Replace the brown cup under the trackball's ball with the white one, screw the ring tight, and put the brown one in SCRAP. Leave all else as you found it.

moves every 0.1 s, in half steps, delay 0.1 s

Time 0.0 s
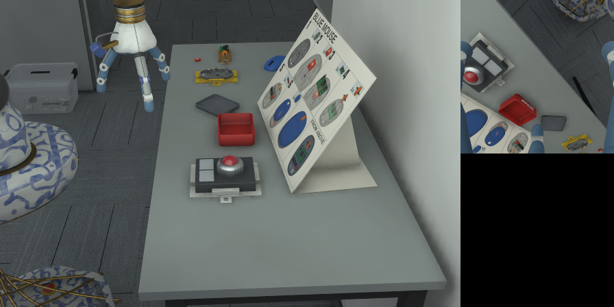C534 R448623497500600499461501592142t500418647i571541647m429541647e369541500

hold
R504502500500510500500t500506500i495497500m505497500
R511504498502528501500t500512500i490494500m510494500
R518508496502556501500t500511500i490494500m510494500
R523510496500582500500t500509499i491495499m509495499
R529512496500600500500t500506500i491495500m509495500
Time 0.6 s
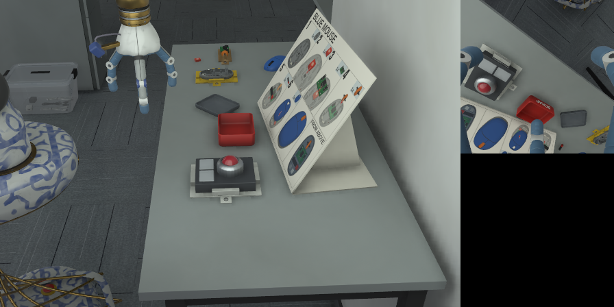C534 R451624496500600500491500600124t500430647i560535647m440535647e372541500

R534514493500606500500t500505500i490495500m510495500
R539516493500606500500t500506500i490494500m510494500
R541518494500606500500t500507500i490494500m510494500
R543518493500606500500t500508500i490494500m510494500
R546520491500608500500t500508500i490494500m510494500
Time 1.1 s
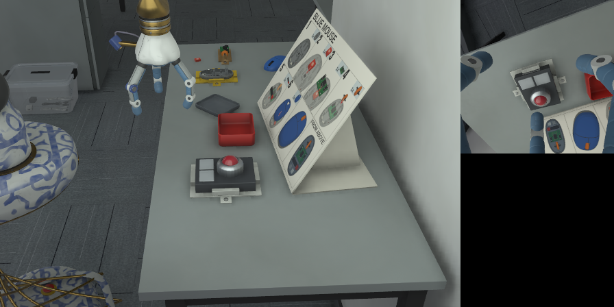C534 R460628495500600500572500569098t500439647i548528647m452527647e382543499

R546520491500608500500t500508500i496498500m504498500
R545520493500608500500t500508500i496498500m504498500
R543520493500608500500t500509500
R543520493500606500500t500499500i497498500m503498500
R546518491500606500500t500509499i486491497m514492497
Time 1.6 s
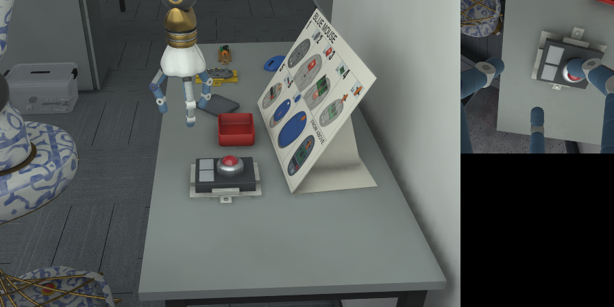C534 R474634492499600500594501465075t500453647i539523647m461522647e395547499

R545518493500606500500t500503500i500499500m500500499
R543520493500608500500t500509499i493496499m507496499
R544520491498608499500t500499500i507504501m493504501
R545520493498606499500t500499500
R543518493500608500500
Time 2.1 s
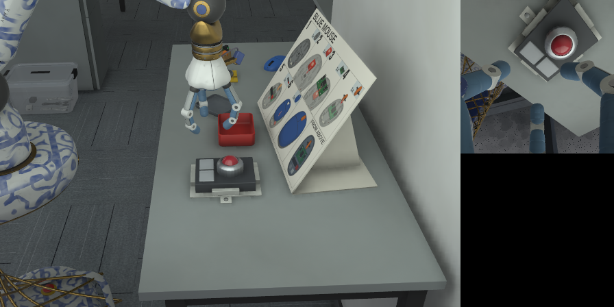C534 R486639490499600500520500402064t500458646i534519646m466520646e408554502

R539516493500608500500
R534516493500606500500i501501500
R529514496500604500500
R525512494498604499500
R518508496498588499500
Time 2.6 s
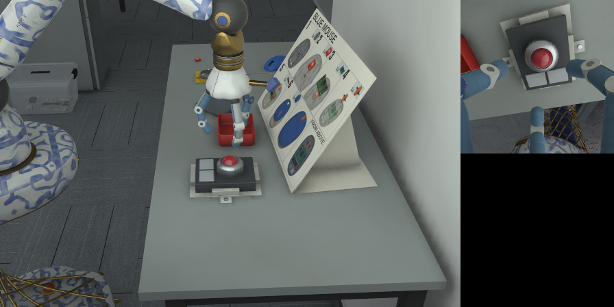C534 R496643488499600500428500431072t500456646i538522647m462522646e418562506

R514506497500562500500
R509504499500534500500
R503502499500514500500
hold
hold
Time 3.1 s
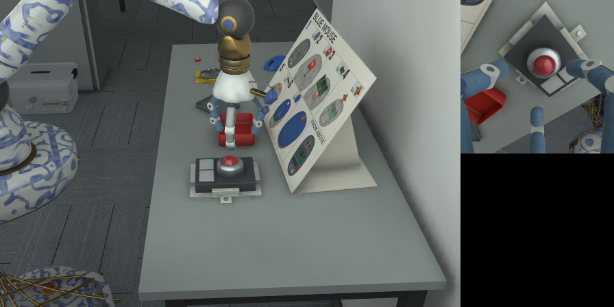C534 R498645488500600500406500466072t500456646i538522647m462522646e422565509

R498502499
R491514497500504500500
R483528494500512500500
R485544494500516500500
R490556498500516500500
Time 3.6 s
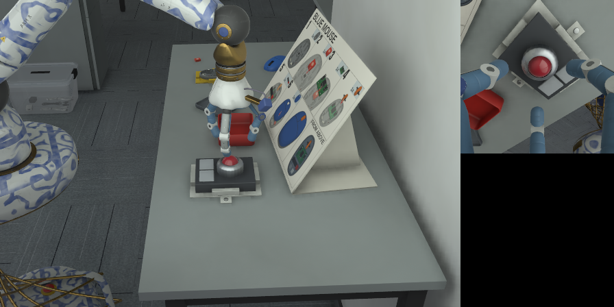C534 R496648487500600500405500470072t500456646i538522647m462522646e421564509

R496558500500514500500
R500550500500512500500e513514499
R500536500500508500500e510510495
R500524500
hold
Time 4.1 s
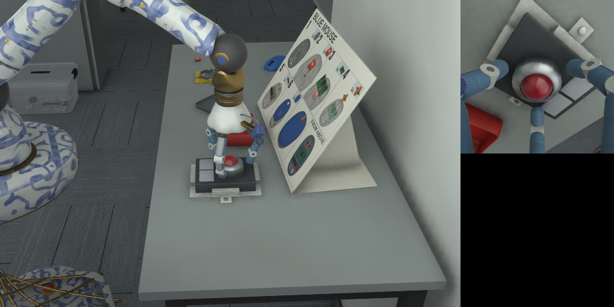C534 R495662487500600500402500482072t500456646i538522647m462522646e424567510

hold
R500500500
hold
Rt500503500i498499500m502499500
Rt500505500i496498500m504498500
hold
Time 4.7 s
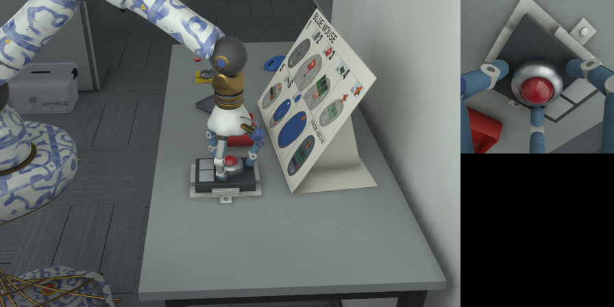C534 R495663487500600500402500482070t500458646i537522647m463522646e425568510

Rt500505500i496497500m504498500
Rt500505500i496497500m504497500
Rt500505500i496497500m504497500
Rt500505500i495498500m504497500
Rt500499500i495498500m504498500
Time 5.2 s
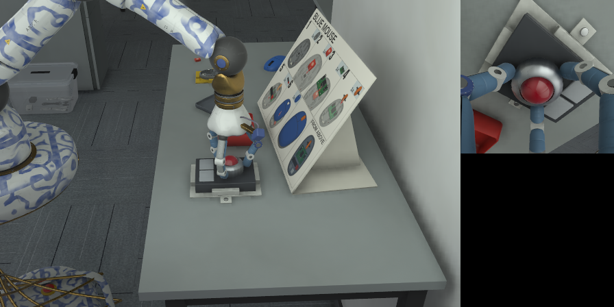C534 R495663487500600500402500482056t500465647i532518647m468518646e425568510

Rt500499500i499500500m501500500
Rt500513496i484491494m516491495
Rt500527490i469482484m531483485
Rt500535483i459476473m541477473
R498498499500492500500m540477474
R498498499500454500500t500533484i460477474
R498498499498414499500m540478474
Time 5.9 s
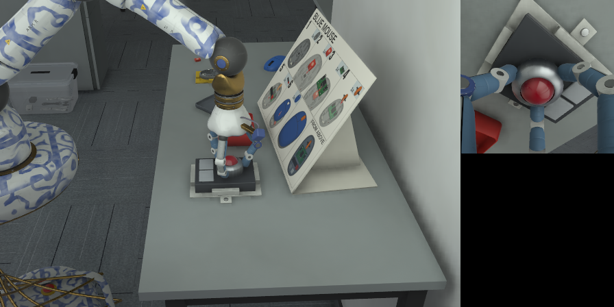C534 R495663487500600500402500481050t500467646i529516646m471517646e424568510

R500498500501396498500m542480474
R498498499501390498500
R498498499501390498500
R500498500501390498500
R500498500501390498500
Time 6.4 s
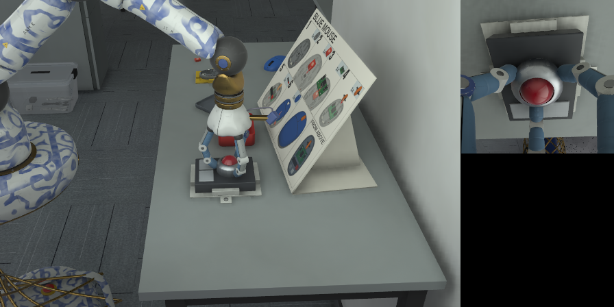C534 R495663487500600500458500409050t500467646i528517646m470516646e424566503

R498498499501392498500
R498498499501392498500
R500498500501392498500
R500498500501392498500
R500498500501390498500m541480474
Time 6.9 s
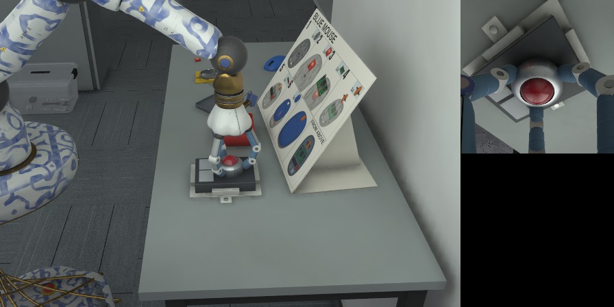C534 R495663487500600500547500412050t500467646i528517646m470516646e423565497

R500498500501392498500
R501498498501392498500e495500466
R501498498501390498500
R500498500501392498500
R500498500501392498500
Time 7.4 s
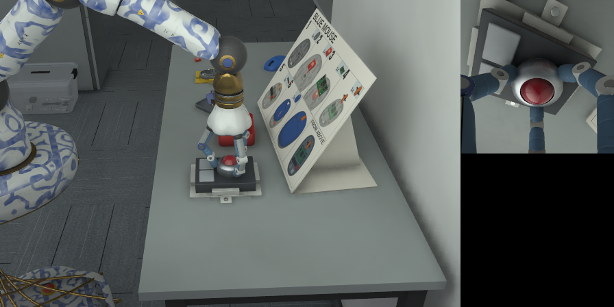C534 R495663487500600500600500505050t500468646i528517646m471516646e422565489

R500496500501392498500
R500496500501392498500
R500496500500392500500
R500496500500392500500
R498498499501392498500m542480474
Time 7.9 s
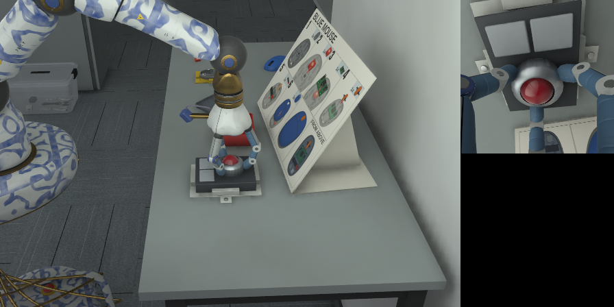C534 R495663487500600500556500583050t500468646i528517646m471516646e421567482

R498498499501392498500
R500498500499392497500
R500498500499392497500
R498496499500392500500e499514468
R498496499500390500500
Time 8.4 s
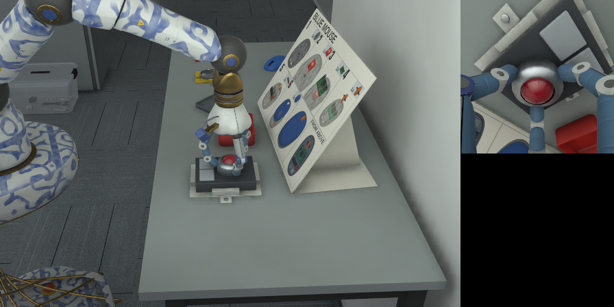C534 R496663487500600500459500591050t500468646i529517646m471517646e421569475

R498498499501398498500
R498498499501438498500
R498498499500478500500
hold
hold
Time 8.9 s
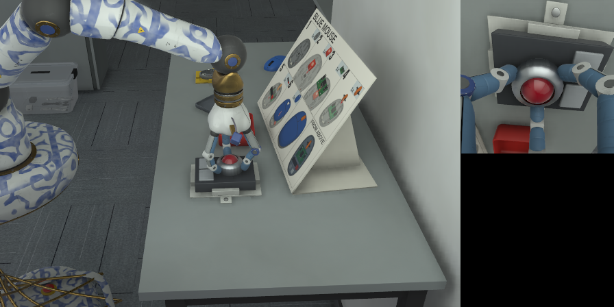C534 R495663487500600500406500534050t500468646i529517646m471517646e421571470

Rt500525490i468482483m533484483
Rt500509497i488493496m513494496
Rt500499500i500500501m500500501
Rt500499500i501500500m499501500
Rt500499500i501500500m499501500
Rt500499500i501501499m499501499
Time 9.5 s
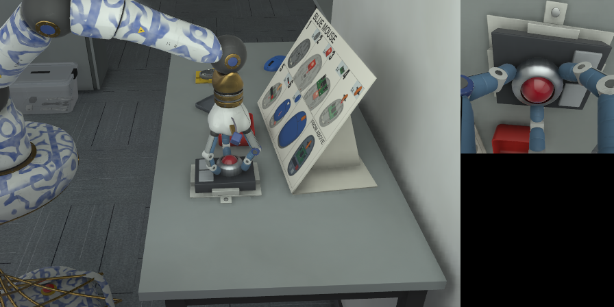C534 R495663487500600500406500534055t500465646i531518647m469518647e421571470

Rt500495500i505503500m496502500
Rt500493500m496503500
R500500500t500495500i504502500m497502500
hold
R500500500500508500500
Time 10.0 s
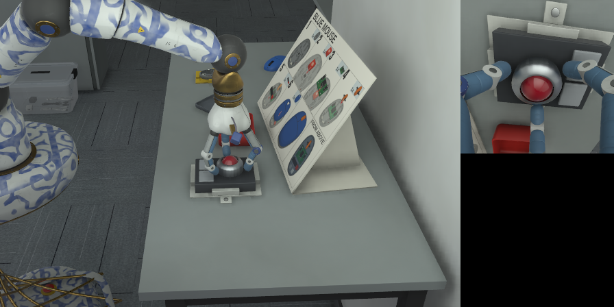C534 R495663487500600500406500534066t500459646i535520647m465520647e421571470

R500500500500546500500
R500498500499586502500
R500498500499604502500
R500500500499606502500
R500500500499608502500
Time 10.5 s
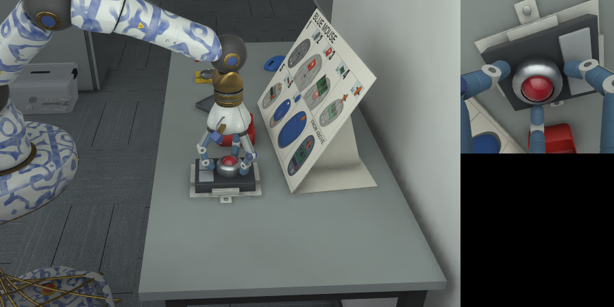C534 R495663487500600500437500577067t500458646i536521647m464521647e421569474

R502498501500608500500
R500500500500606500500
R500500500501606503500
R500500500501606503500e502496518
R500500500499606502500
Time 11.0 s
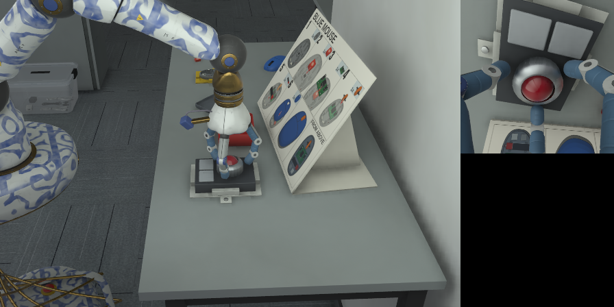C534 R495663487500600500533500594067t500458646i536521647m464521647e421567482

R499500502499606502500
R499500502499608502500
R498500499499608502500
R500500500500608500500
R500500500500608500500
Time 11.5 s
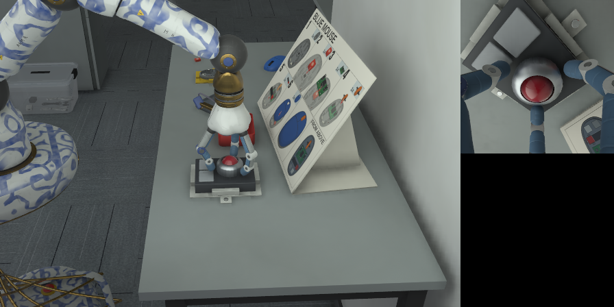C534 R495663487500600500598500522067t500458646i536521647m464521647e422565488

R500500500499606502500
R500500500501606503500
R500500500500608500500
R500500500499606502500
R500500500499600502500
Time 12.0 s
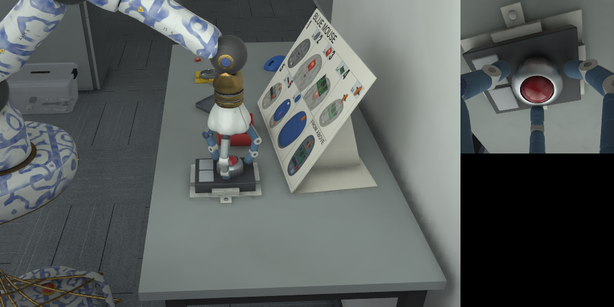C534 R495663487500600500576500436067t500458646i536521647m464521647e422565496

R500500500500562500500
hold
R500500500500502500500
hold
Rt500502501i497499500m502499500
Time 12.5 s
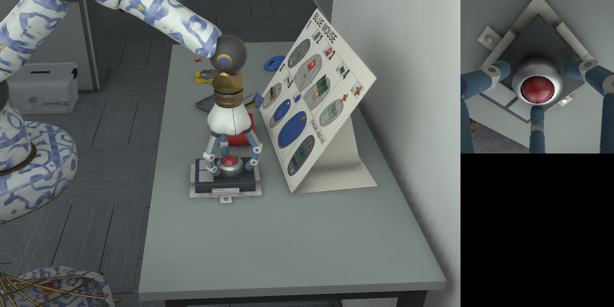C534 R495663487500600500528500404067t500458646i536521647m464521647e423565499

Rt500504501i495498500m504497500
Rt500504500
Rt500505500i496497500m504497500
Rt500506500i496497500m505498500
Ri496497500m505498500
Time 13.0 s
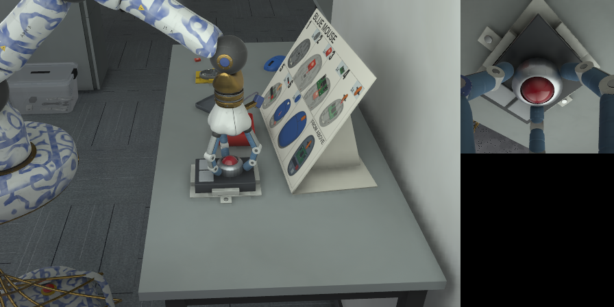C534 R495663487500600500529500404058t500463647i531519647m468518647e423565499

Rt500501500i498499500m502499500
Rt500513495i483490493m517490493
Rt500526489i468481483m532481483
Rt500534483i459476473m541476473
R498498499500492500500i460477474
R498498499500456500500
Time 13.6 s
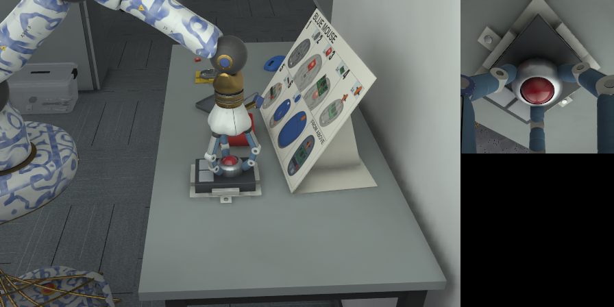C534 R495663487500600500529500404051t500467646i528517646m471517646e423565499

R498498499501416498500e495498473
R499498497501396498500
R501498498501394498500
R501498498501394498500
R501498498501394498500
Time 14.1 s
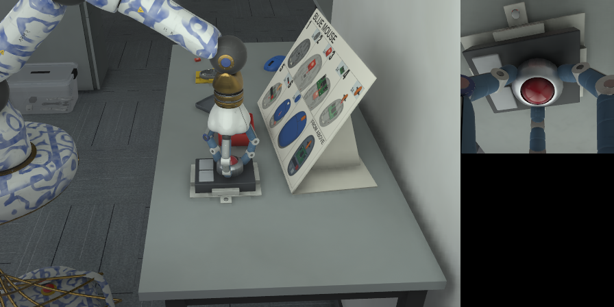C534 R495663487500600500585500447050t500467646i528516646m471517646e422565493

R500498500499394497500
R500498500499394497500
R501496498501394498500
R501496498500394500500
R500498500500394500500
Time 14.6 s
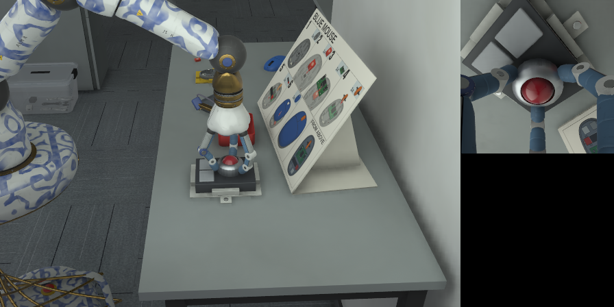C534 R495663487500600500594500535050t500468646i528517646m471518646e421565487

R500498500501394498500
R500496500501394498500e497506467
R500496500501394498500
R500498500501394498500
R500498500499394497500
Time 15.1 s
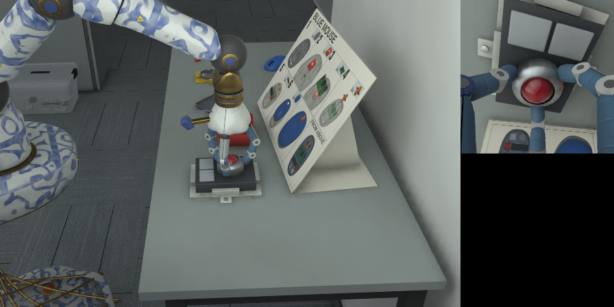C534 R495663487500600500511500599050t500468646i528517646m471518646e421567479

R500498500499394497500
R500498500500394500500t500531485i460478474m539475474
R500496500500394500500
R500496500501400498500
R498492499501438498500
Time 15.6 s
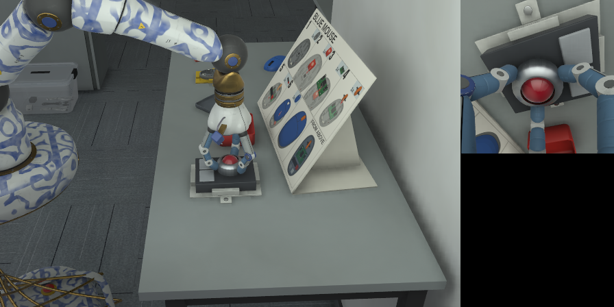C534 R496663487500600500422500562050t500468646i528517646m470517646e421570472

R498490499
R500492500
R500496500
hold
hold
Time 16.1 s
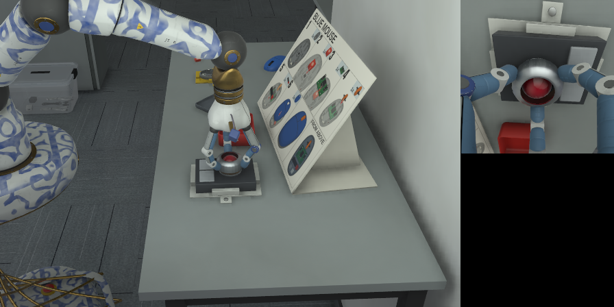C534 R495661487500600500408500539050t500468646i528517646m470517646e420570470

R500476500500502500500
R497456497500506500500
R492456482500516500500
R485468460500526500500
R477480434499532502500
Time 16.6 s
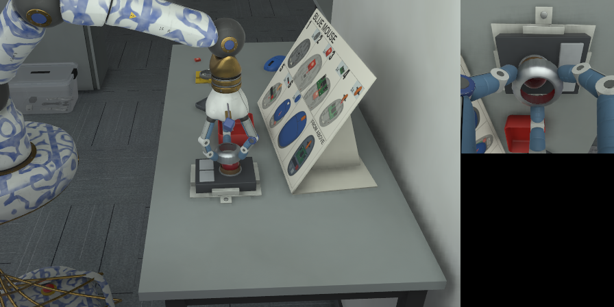C534 R494653484500600500412500547050t500468646i528517646m470517646e417567471

R470488419499534502500
R467496411500534500500
R466502408500534500500
R467514415499534502500
R473526428500532500500
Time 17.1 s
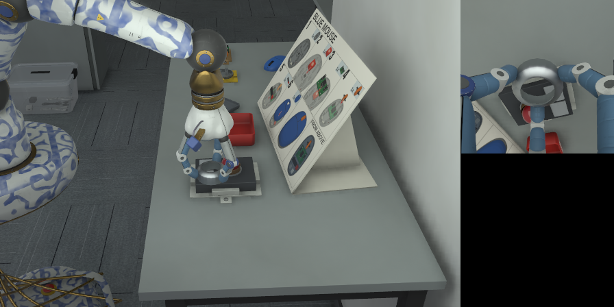C534 R487651463500600500429500570050t500468646i528517646m470517646e409563465

R480546444500532500500e495512473
R486562463499532502500e507520475
R492566480499524502500e514522484
R498558495500516500500
R500542500
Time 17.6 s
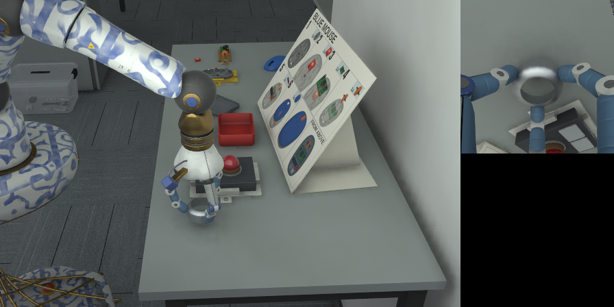C534 R482666450499600500453500588050t500468646i528517646m470517646e409567459

R500524500
R500510500
hold
R500502500
hold
R500500500
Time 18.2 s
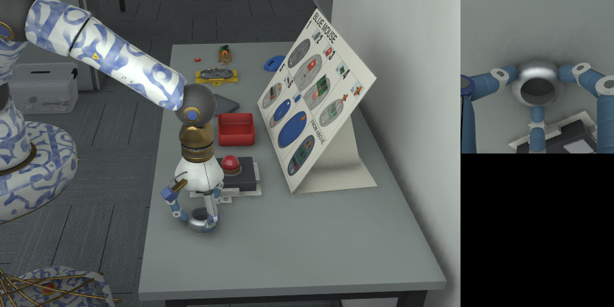C534 R482671450500600500454500589050t500468645i528517646m470517646e410569458

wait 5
R500500500
hold
Rt500530487i462479476m538475476
Rt500515495i480489492m520487492
Rt500499500i500500501m501500500
Ri501500500m500501500
Rt500499500i501500500m499501500
Rt500499500i501501500
